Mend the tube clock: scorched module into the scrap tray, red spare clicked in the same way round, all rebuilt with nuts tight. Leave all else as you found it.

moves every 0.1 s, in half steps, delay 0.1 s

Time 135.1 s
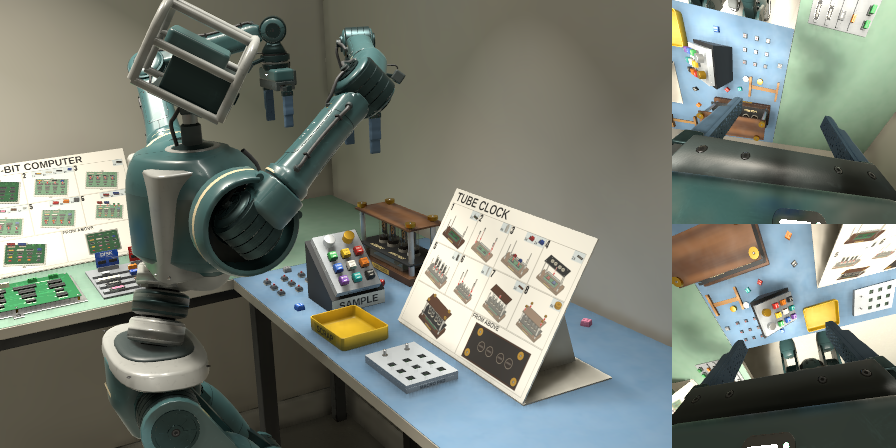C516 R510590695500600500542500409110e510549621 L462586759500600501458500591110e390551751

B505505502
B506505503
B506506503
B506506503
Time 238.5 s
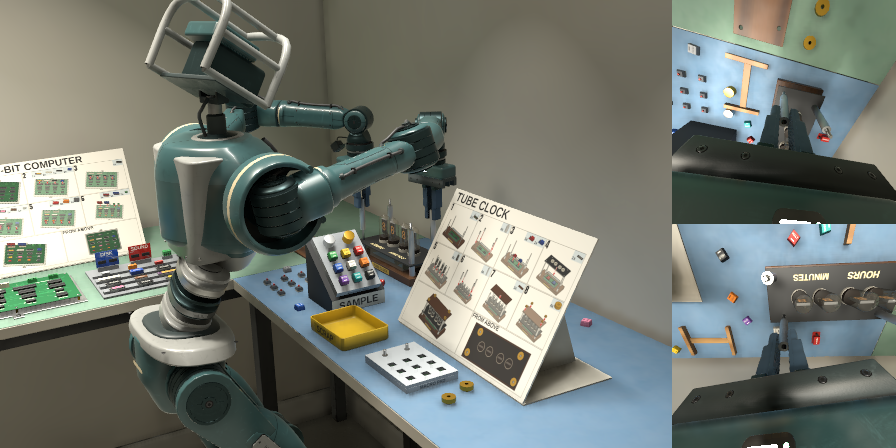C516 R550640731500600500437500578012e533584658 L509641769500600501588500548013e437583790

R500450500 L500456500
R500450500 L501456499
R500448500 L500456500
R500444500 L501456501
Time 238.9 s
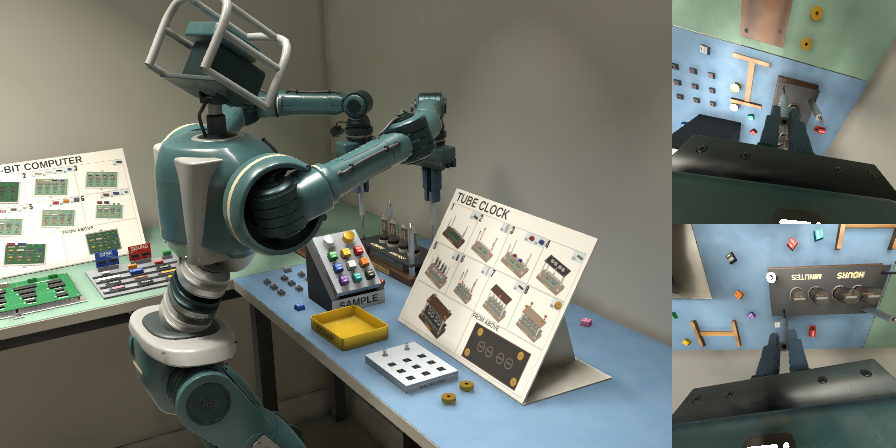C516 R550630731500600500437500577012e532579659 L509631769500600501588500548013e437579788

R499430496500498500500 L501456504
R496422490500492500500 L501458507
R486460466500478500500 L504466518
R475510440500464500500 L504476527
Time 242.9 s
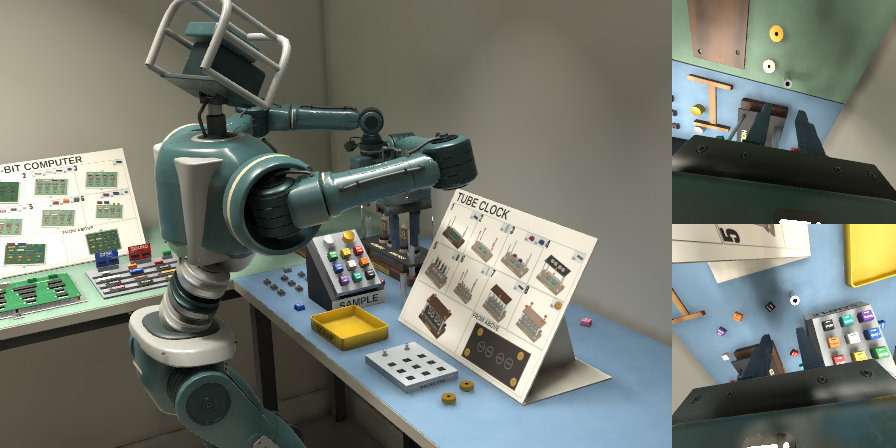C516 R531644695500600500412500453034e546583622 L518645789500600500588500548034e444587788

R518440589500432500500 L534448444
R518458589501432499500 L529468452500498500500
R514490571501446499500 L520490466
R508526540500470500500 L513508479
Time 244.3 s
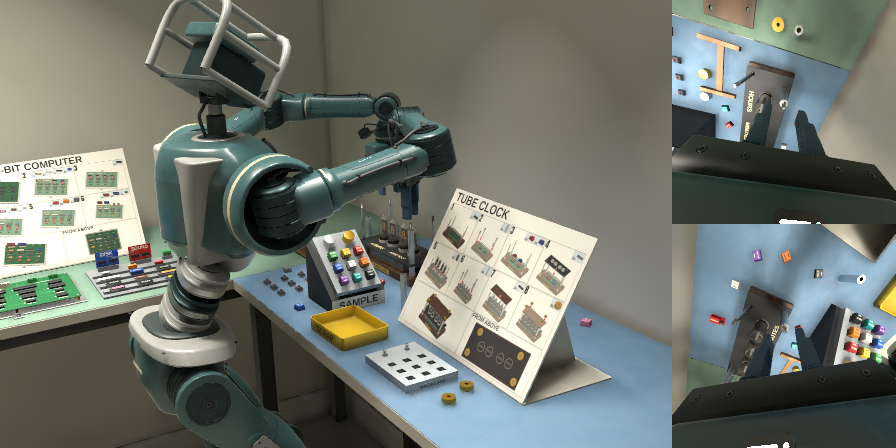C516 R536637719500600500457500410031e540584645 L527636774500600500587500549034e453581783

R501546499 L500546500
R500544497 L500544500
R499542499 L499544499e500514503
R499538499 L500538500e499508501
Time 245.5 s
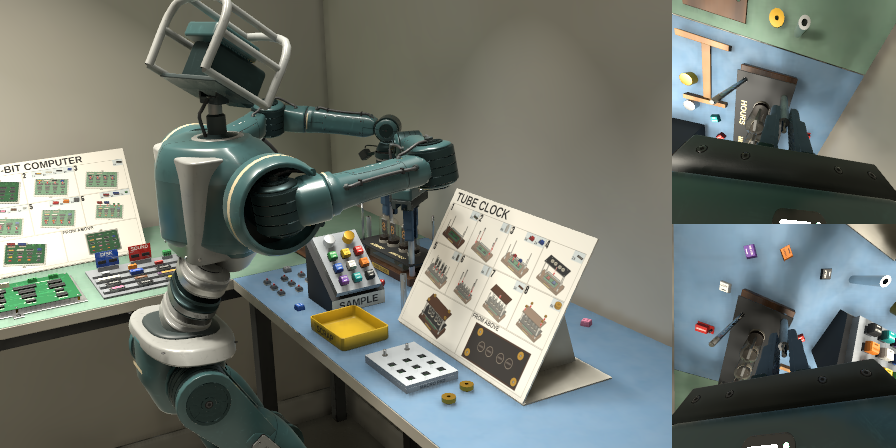C516 R536650719500600500457500410013e541590645 L527649774500600500587500549013e453587784

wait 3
R500478500 L500482500
R500458500 L500462500
R500448500 L500452500
R500450500 L500454500
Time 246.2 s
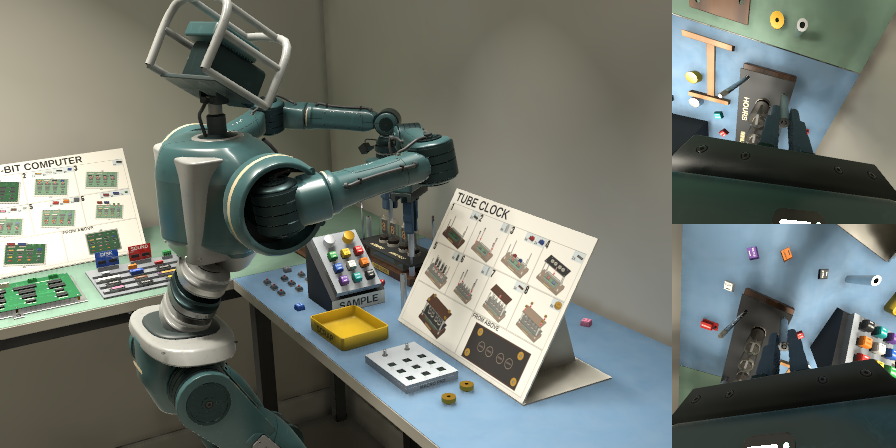C516 R536643719500600500457500410013e541587645 L527643774500600500587500549013e453584783

R500448500 L500454500
R500448500 L500454500
R500448500 L500454500
R500448500 L500454500
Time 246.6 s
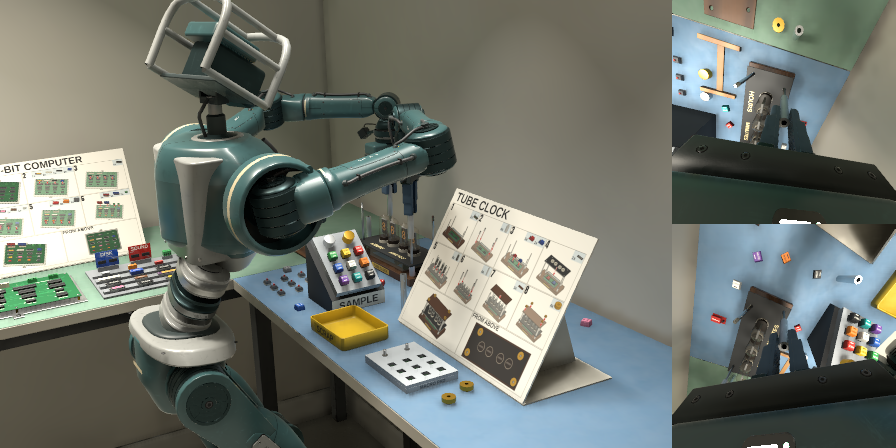C516 R536632719500600500457500410013e540582645 L527633774500600500587500549013e453581783

R500446500 L500452500e499474493
R499444496 L500450503
R493440476 L496450510
R486444452e505464453 L490454518
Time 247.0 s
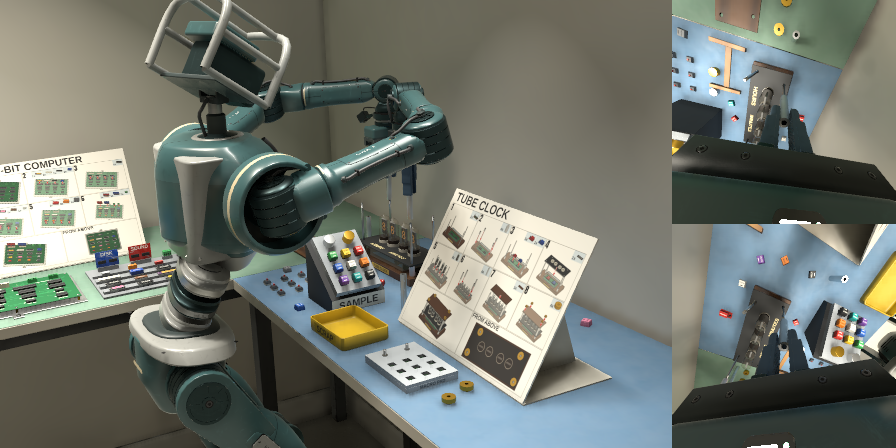C516 R535620717500600500457500410013e539576643 L526622774500600500587500549013e452576781

R478474424 L480472537
R469508404 L473498552
R467526395 L469530568
R468530394 L463550573e459520524
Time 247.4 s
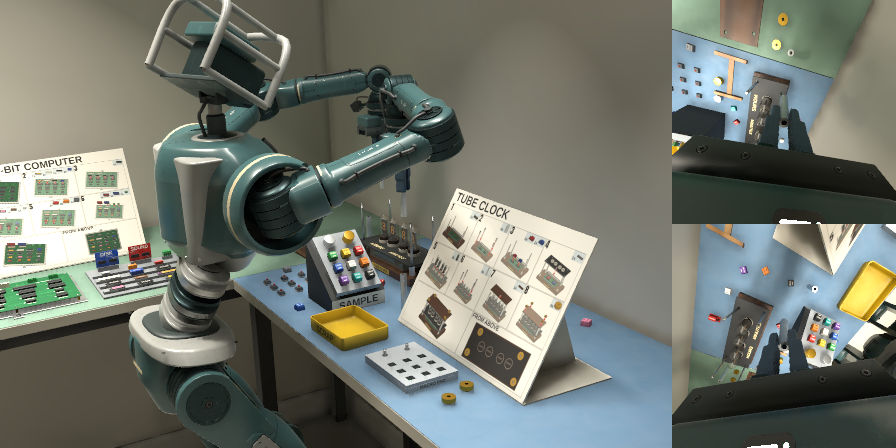C516 R530618701501600500457501410013e542573631 L522620783500600500587500549013e449576783

R468536397 L460558576
R469546398 L461560575
R472560407 L463566571
R476574419 L466570565
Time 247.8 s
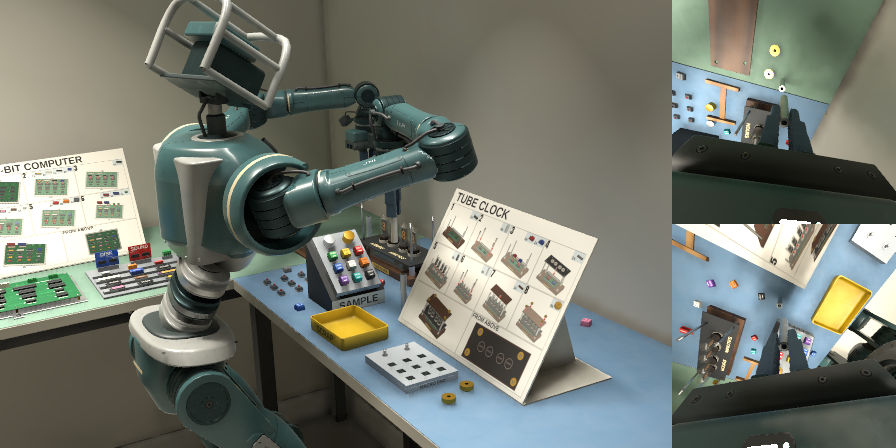C516 R524626680501600500457500410013e545577610 L514633799500600500587500549013e441581788

R481592443 L471576554
R487604467e504546470 L479582541
R496606487e506546489 L489582525e494526506
R499598496e507544499 L494574511
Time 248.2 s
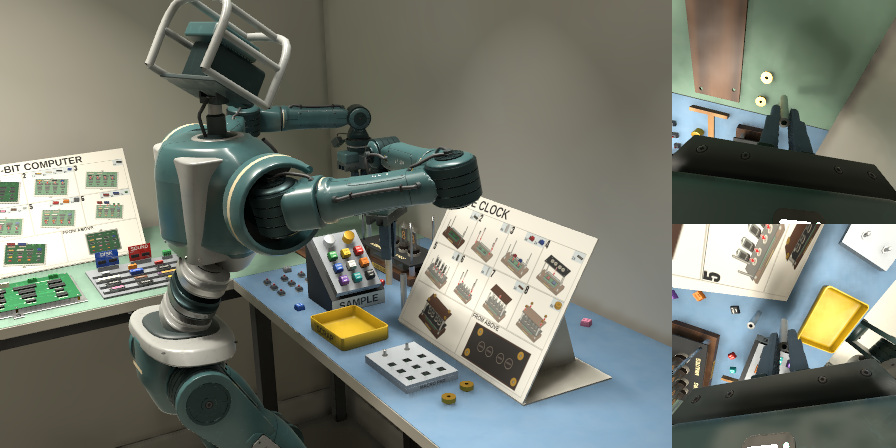C516 R520646669500600500457500410013e545587599 L509649809500600500587500549013e437589791

R499574499 L499556501
R500550500 L500540500
R501532501 L500526500
R500526500 L500520500
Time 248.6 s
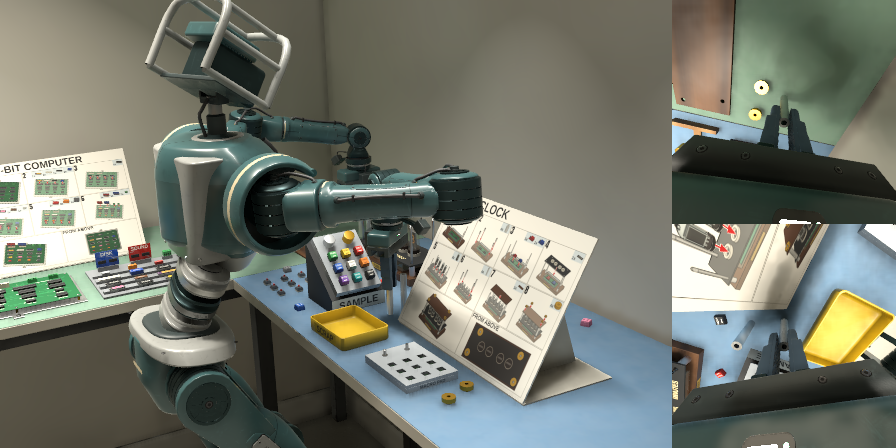C516 R520661669500600499457500410013e546594600 L509660810500600500587500549013e437593791

R500514500503500500500 L500510500
hold
hold
hold
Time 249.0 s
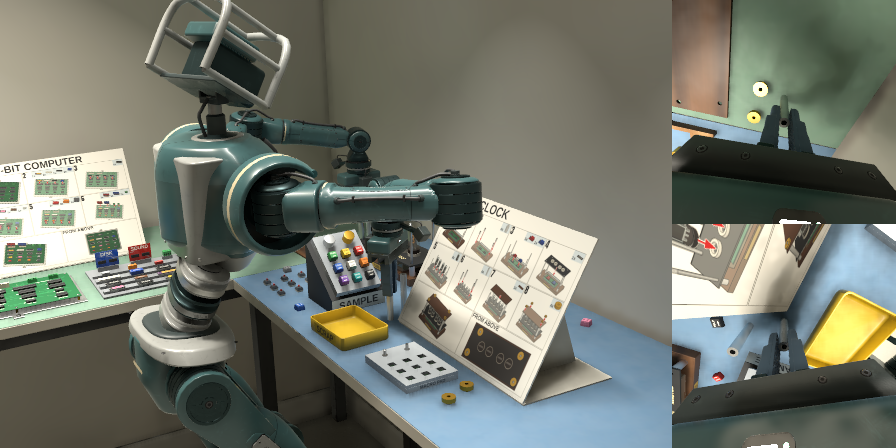C516 R520663669500600501457501410013e546596599 L509662810500600500587500550013e437595791

R500504500 L500504500
hold
L500506500
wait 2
R501506501499500501521 L500506500500500500521
hold
R500506500500500500500
hold
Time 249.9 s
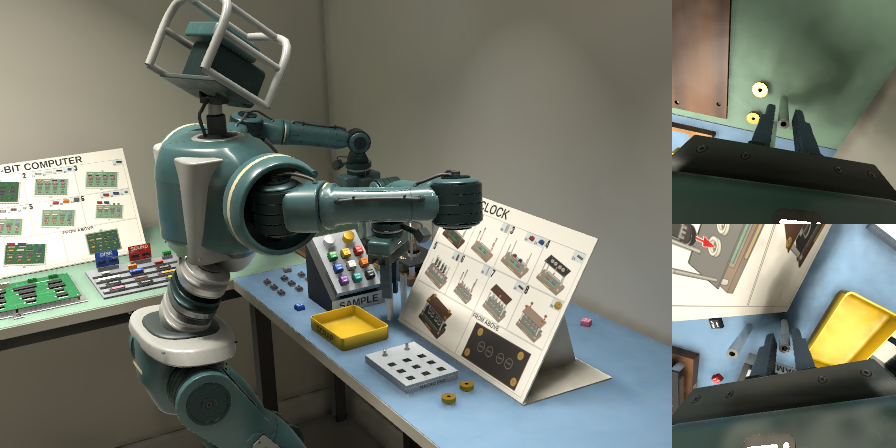C516 R520664669500600500457500410027e546597600 L509663810500600500587500549030e437595791

R500498500
hold
R500492500 L500484500
R500484500 L500458500
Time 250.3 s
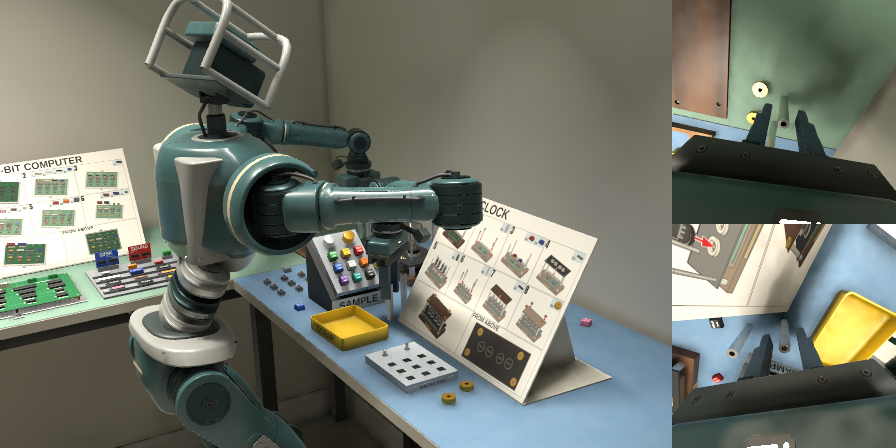C516 R520664669500600500457500410034e546597600 L509663810500600500587500550034e437595791

R500476500 L506438483500500500512
R500472500 L517430452e501468496
R500468500 L526430427500500500521e510464493
R500464500 L529432415500502500500e516464490
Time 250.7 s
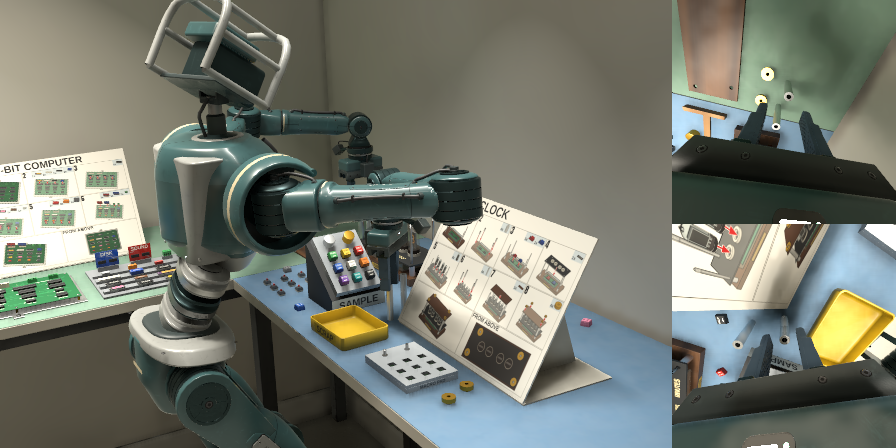C516 R520657669500600500457500410034e546594599 L511648801500600500587499549055e437588790

R500466500 L530434411499502501518e521468487
R500470500 L532436410e527470485
R500474500 L530438408499500499519e533466482
R500478500 L530438408499502499500
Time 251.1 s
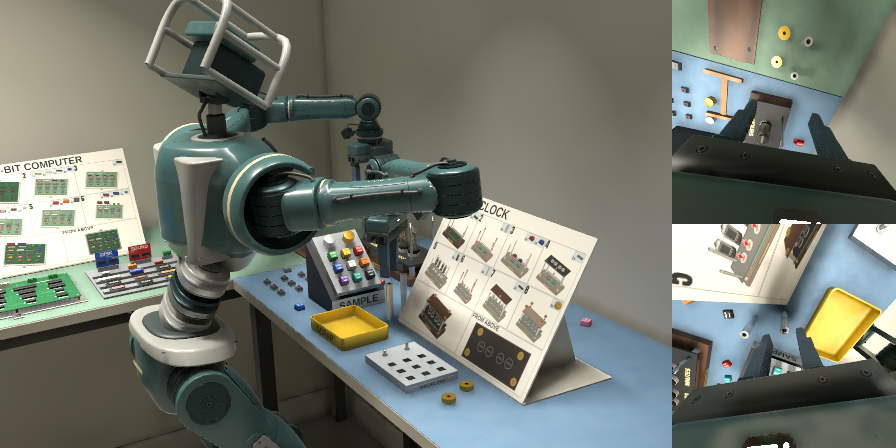C516 R520651669500600500457500410034e546591599 L517636785500600500587500549077e441583788

R500484500 L532446407500502500521
L533462403
L530500411499502501514e543488475
L523550432
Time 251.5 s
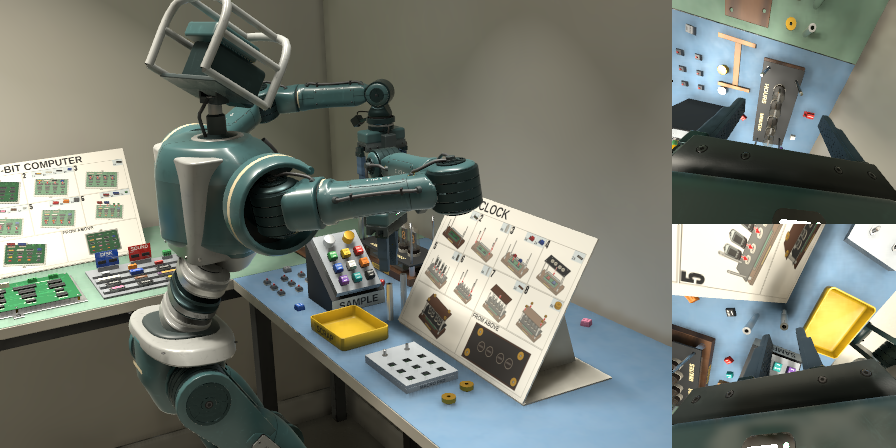C516 R520649669500600500457500410034e545589599 L523626764500600501588500548107e450577783

L513578459
L504576482
L501550496
L500522500
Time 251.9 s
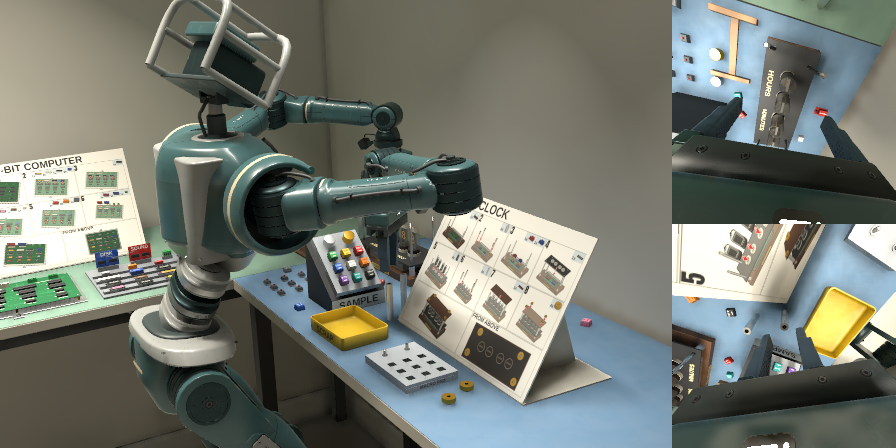C516 R520649669500600500457500410034e545589599 L526640756499600500588501547110e455581781

hold
hold
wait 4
L501522496
L504546490e509512497
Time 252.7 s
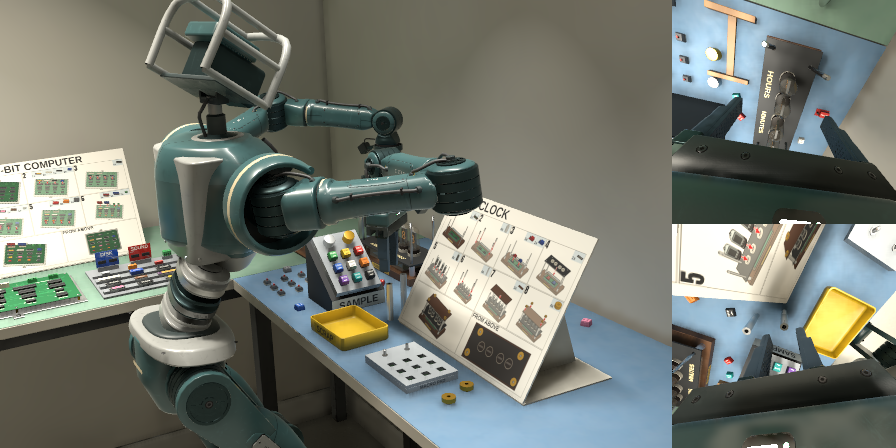C516 R520649669500600500457500410034e545589599 L526642757500600500588500547110e455583781

L507566484
L509572483
L507568487
L504554493
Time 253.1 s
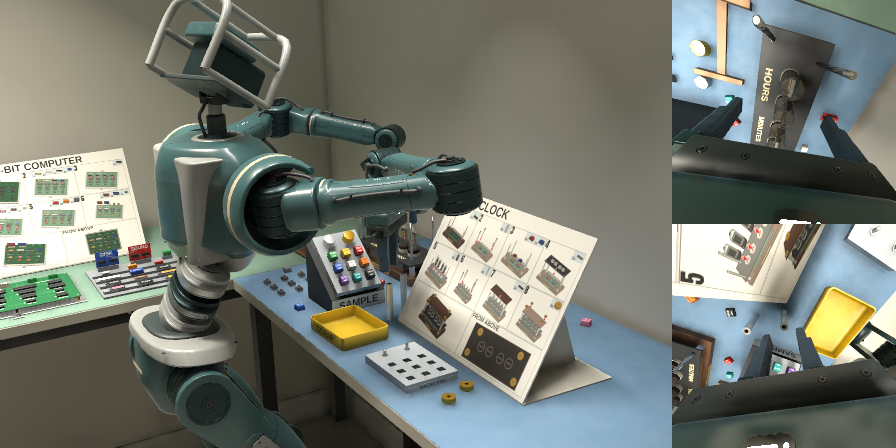C516 R520649669500600500457500410034e545589599 L527654754500600500588501547110e458587781

L503540497
L501530499501500499500
L500518500
hold
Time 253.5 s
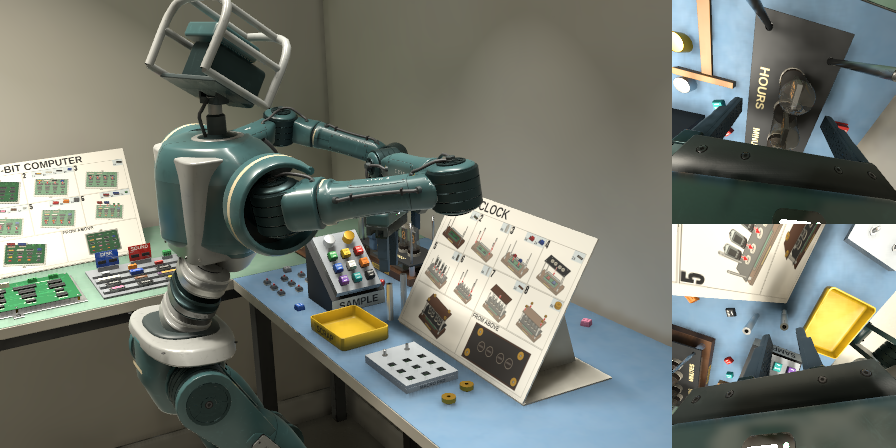C516 R520649669500600500457500410034e545589599 L528663753500600500588500547110e460592780

hold
L500498500500500500478
hold
hold
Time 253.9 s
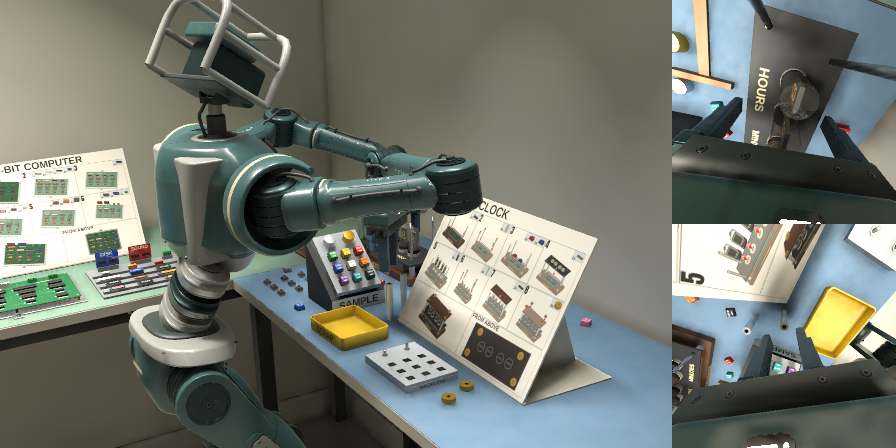C516 R520649669500600500457500410034e545589599 L528664753500600500588500547107e460593780

hold
hold
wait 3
L500484500
L500466500e499478499
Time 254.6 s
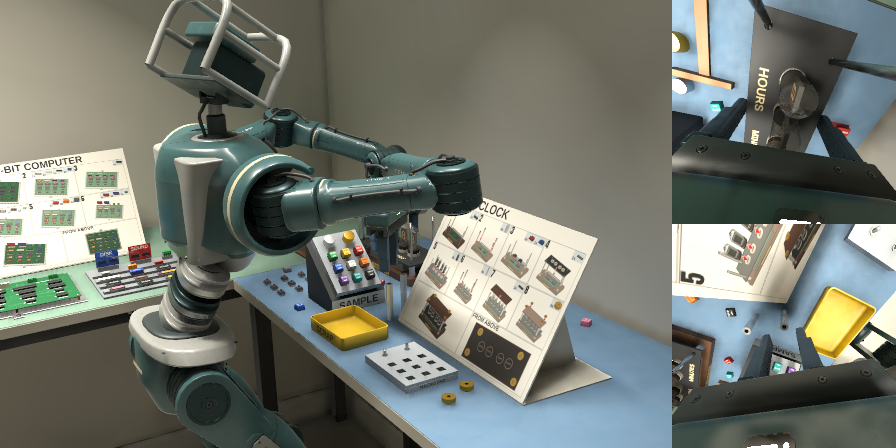C516 R520649669500600500457500410034e545589599 L528664753500600500588500547099e460592780

L500454500
L500454500
L500456500
R501498501500498500500 L501456499
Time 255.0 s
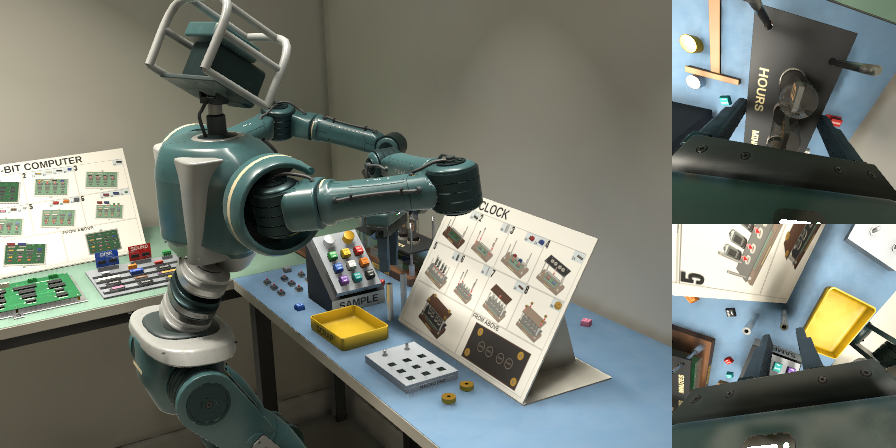C516 R520649669500600500457500410034e545589599 L528655753500600500588500547099e459588780

R506494514501490499500 L501456499
R508488528503480497500 L500458500
R511486540503474494500 L500458500
R514484543504472493500 L500458500
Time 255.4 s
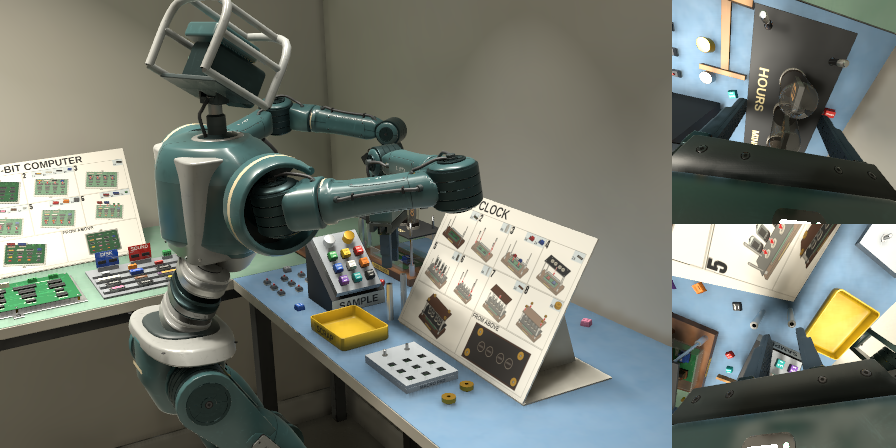C516 R522647673501600501467502406034e546589601 L528646753500600500588500547099e458585780

R515482547506470494500 L501456501e496474496
R514480548506468494500 L500454500
R515480550504466493500 L497450500
R515480552503464492500 L489448506
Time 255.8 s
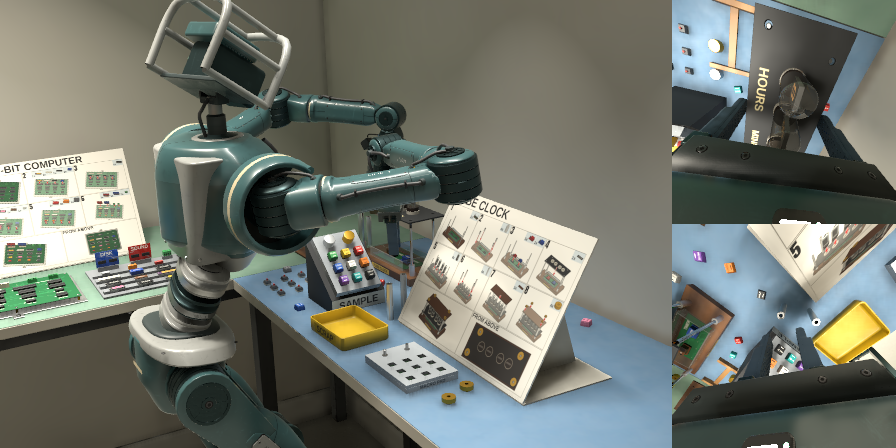C516 R525643684506600506492506400034e547587610 L527636753500600500588500547099e457579779

R515480552503464492500e500486537 L452464522
R515480552504466490497e497484537 L411486538
R515480552504466490497 L384502550
R517480551501466490497 L377510552
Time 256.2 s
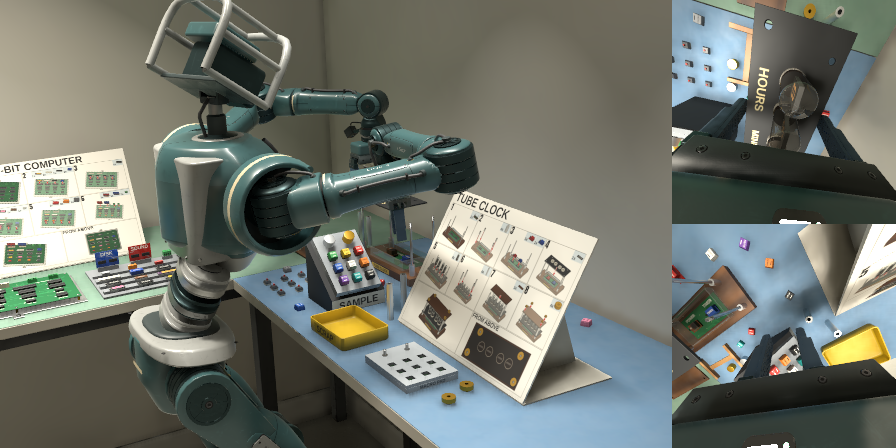C516 R529638696510599510519508402034e546584619 L511632760501600501588499547099e442579787

R517480551501466490500 L375512553499500501500e370522536
R515480550501466490500 L374512552e367528525
R515480550503466489500 L374512552e364538513
R517480551503466489500 L372514553e363548501
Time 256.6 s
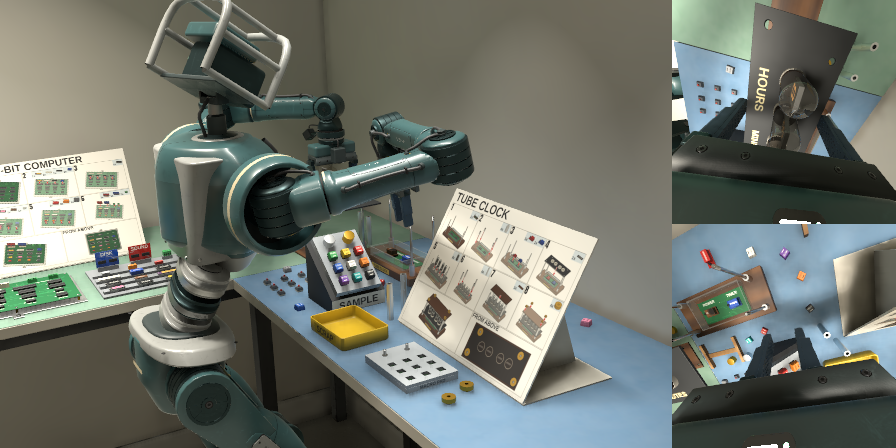C516 R532635705514598513540507409031e546583625 L488634770501600500588499547099e421583792

R515484552500466489500 L372514553e363554487
R515490550500468489500 L375514553
R514498543500472489500 L377520552
R511504534500478492500 L381526550
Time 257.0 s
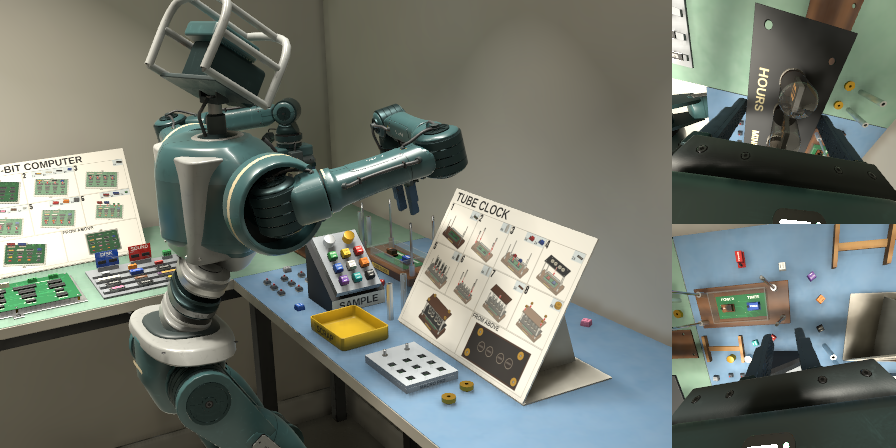C516 R535632716518597517562503421031e544581633 L462637781501600500588499547099e392594790

R506512523500486494500 L388540546e396562440
R503520511500492497500 L399558540e413556437
R501518504501496499500 L425580529e434542444
R501510501 L450596521e456524459
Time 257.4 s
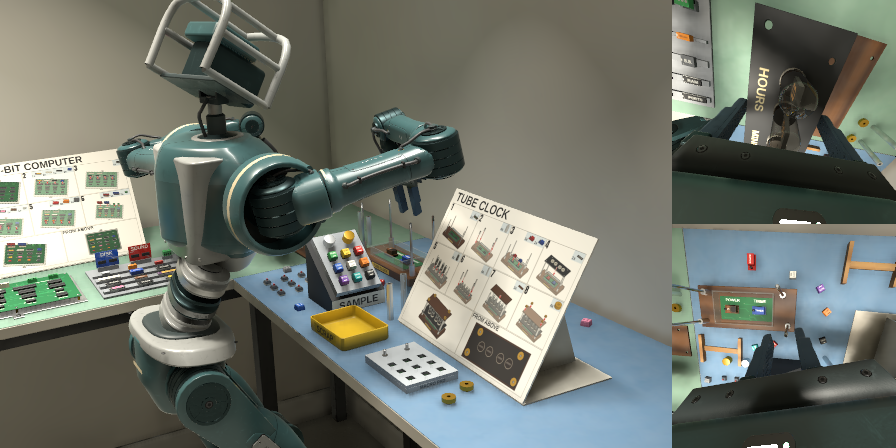C516 R536635720520596519569500428031e543583637 L440648791501600500588499547099e370606778

R503504500 L476602510e479506479
L491600503e493500493
L499578499
L500554500
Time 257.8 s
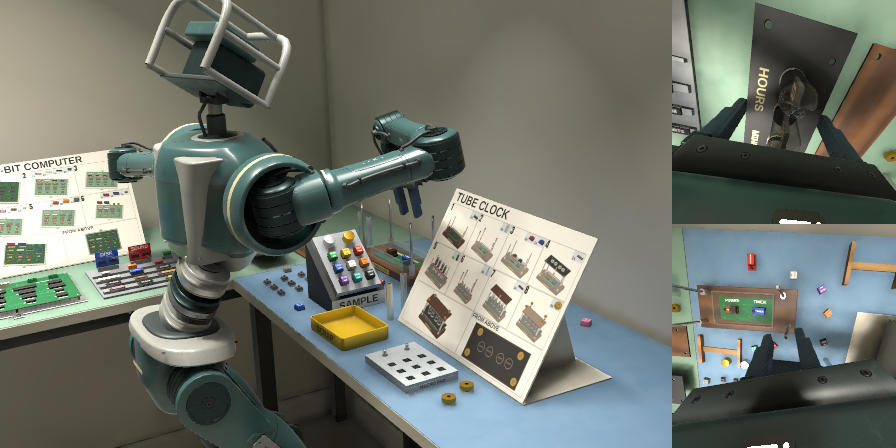C516 R537635720520596520569500428031e543584637 L436669792500600500588500547099e364609773

L500536500
L499526499
L499512499
L500502500
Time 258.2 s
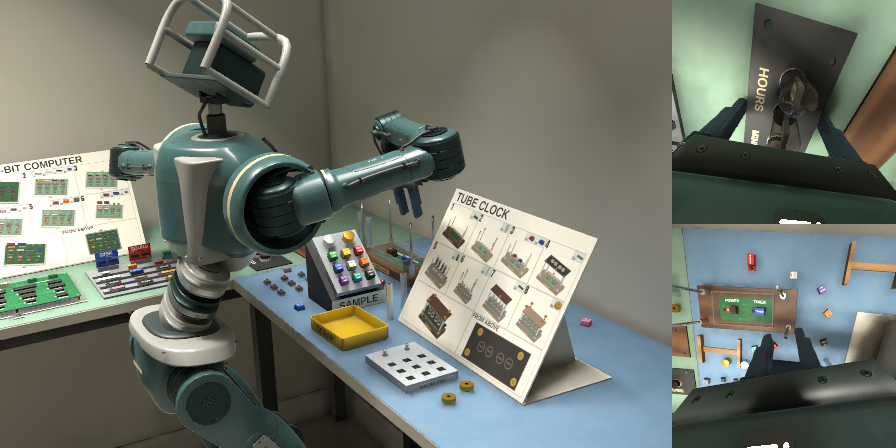C516 R537635720520596520569500428031e543583637 L436677792500600500588499547099e364608773

hold
hold
L500502500
hold
L500504500
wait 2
L500504500500500500511
hold
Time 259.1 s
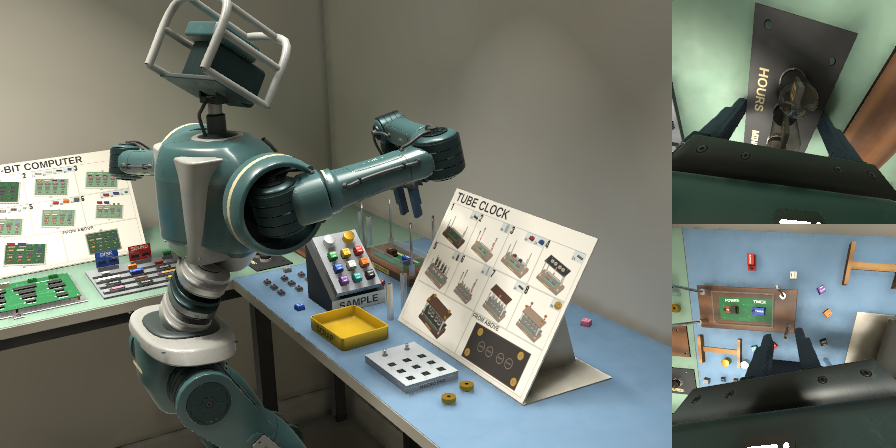C516 R537635720520596520569500428031e543583637 L436677792501600501588499547101e364608774

hold
hold
R500504500500500500497 L500488500
R500514500500500500497 L500462500
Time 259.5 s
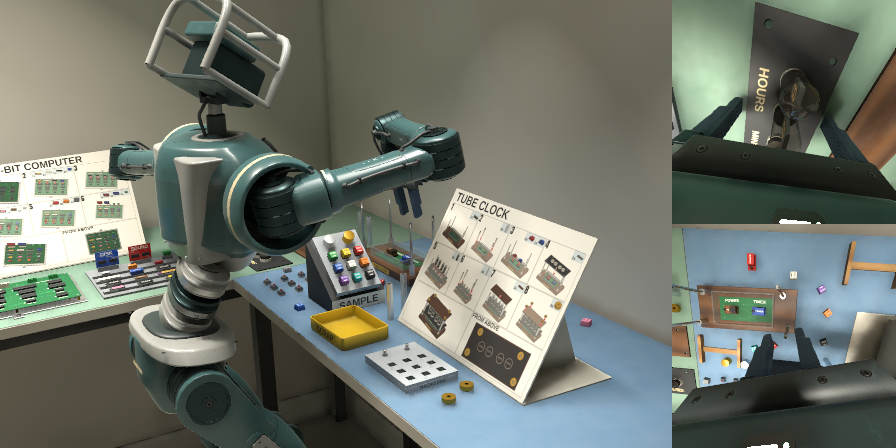C516 R537636720520596520569500428029e543584637 L436676792501600500588499547110e364608773

R500522500 L501430499e493508493
R500524500 L503404500e500512497
R499524501 L513398485499500501470e508502509
R500526500 L531410458e524492524
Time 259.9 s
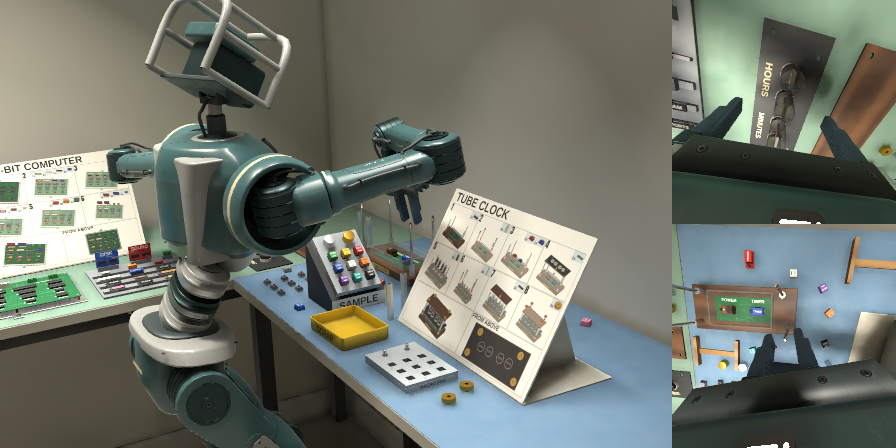C516 R537640720520596520569500428028e544586637 L437658791501600500588499547104e364609773

R500528500500500500497 L556440434500500500460
R500528500 L575476420500500500460
R500526500 L594502418500500500460
R500522500 L609514426500500500460
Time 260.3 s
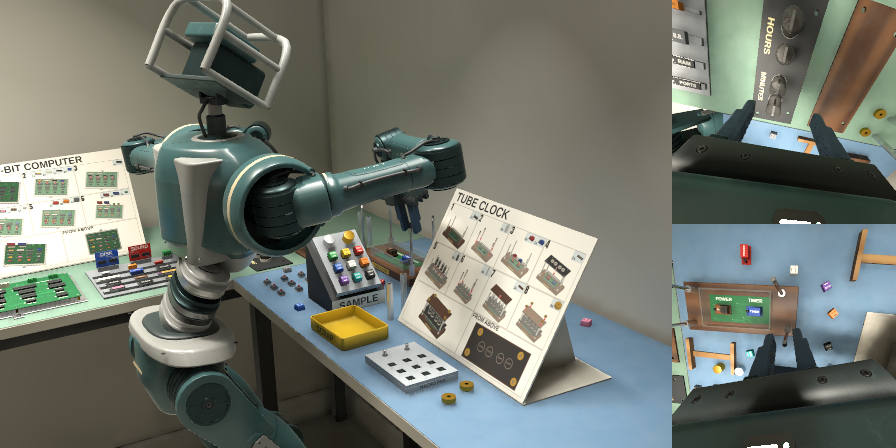C516 R537646720520596520569500428025e544588637 L449651778500600501588500547072e372605780

R500520500500500500497 L621516434499500499466
R500520500 L626514443e657440545
R500516500 L632514448e665442525
L633514453
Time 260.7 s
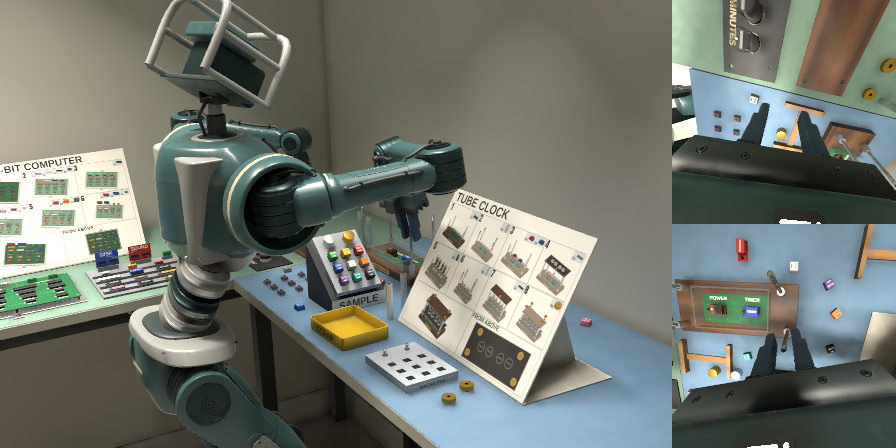C516 R537650720520596519569500428022e544590637 L474653764500600500588500547036e401593792

L633514461
L636514470
L636514484
L632512499e615502462
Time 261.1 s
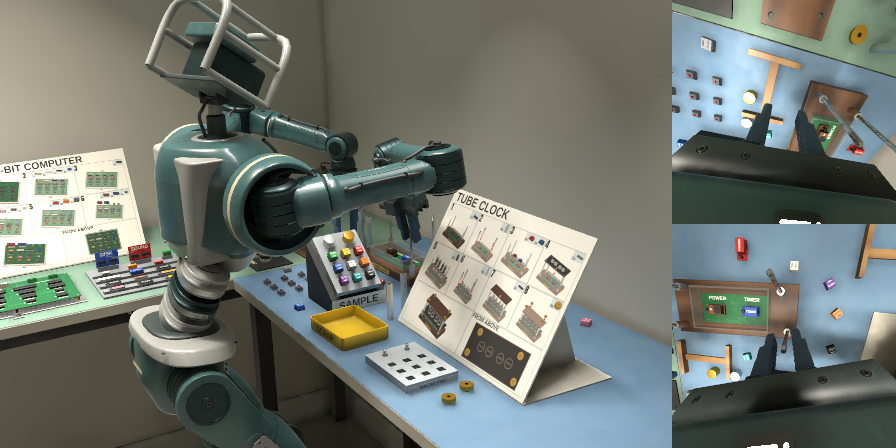C516 R537650720520596520569500428022e544591637 L502656756500600500588500547034e433586791

L613510509e591504464
L585508512e564508471
L554506512e540508480
hold
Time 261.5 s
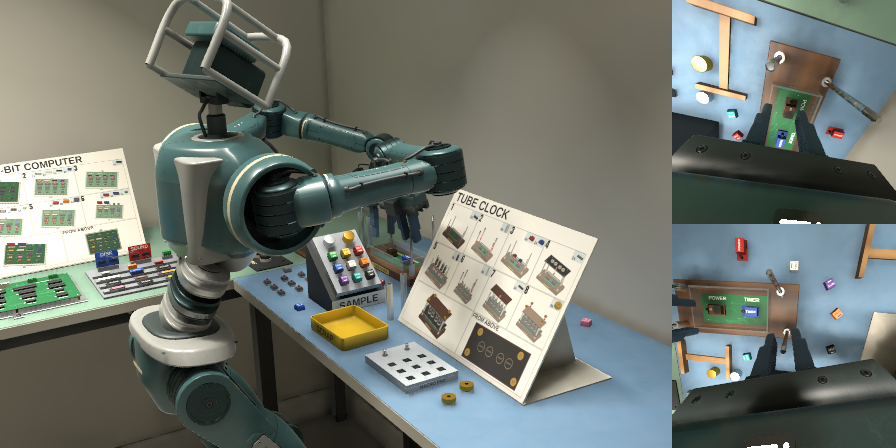C516 R537651720520596520569500428022e544591637 L523658757500600500588500547034e453587784

hold
hold
L501502501
hold
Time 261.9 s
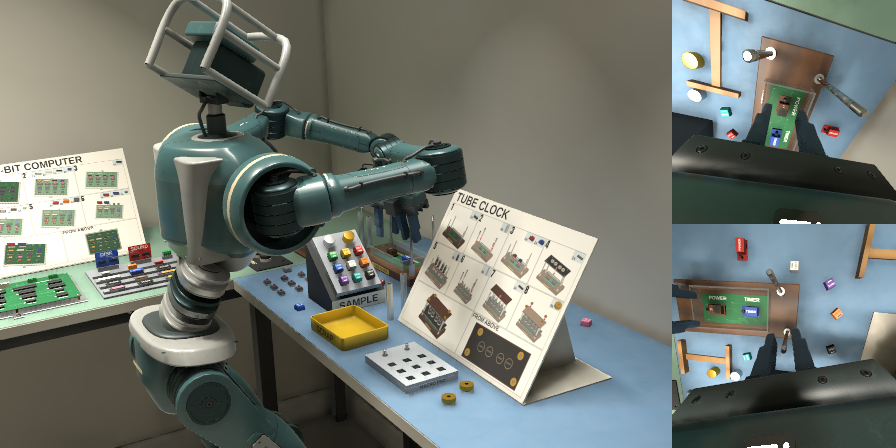C516 R537650720520596520569500428022e544591637 L524658758500600500588500547034e455588783

hold
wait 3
L504514493500500500497
L510530484500500500496
L509538486
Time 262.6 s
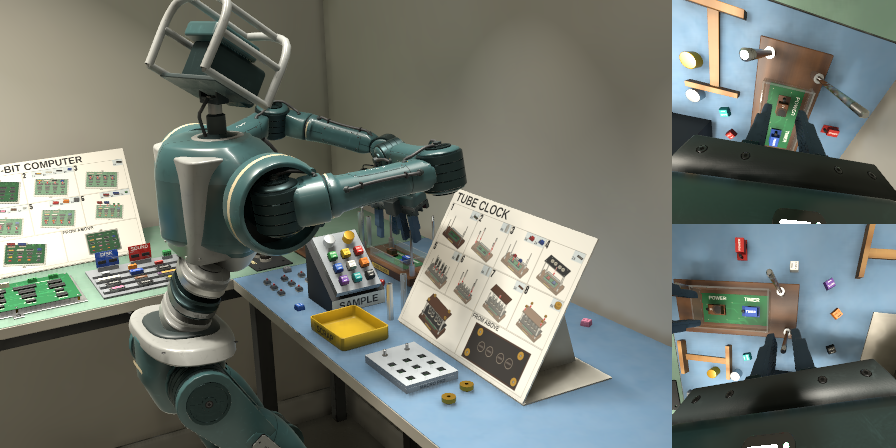C516 R537650720520596520569500428022e544591637 L525659757501600500588499547032e456588782

L506536492
L501532496
L500526497
L500516500
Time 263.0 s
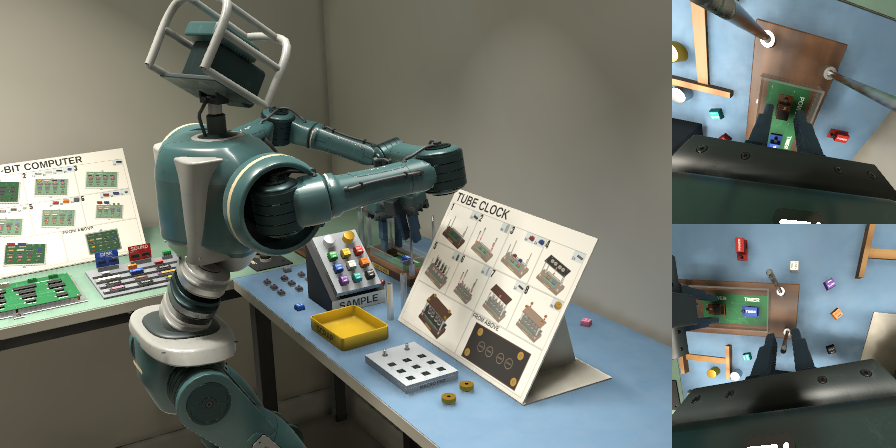C516 R537650720520596520569500428022e544591637 L526667755500600500588500547030e459592781

hold
hold
R500500500500500500478 L500498500500500500478
hold
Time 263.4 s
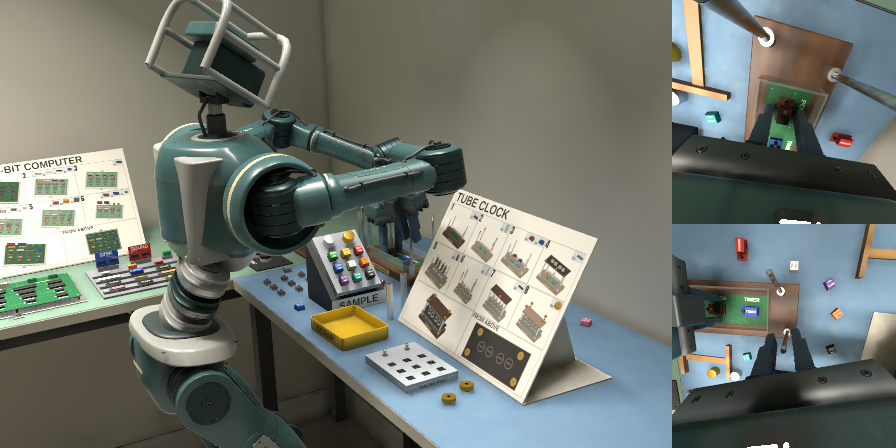C516 R537650720520596520569500428022e544591637 L526669755501600500588500547030e459593781

hold
L500500500
hold
hold
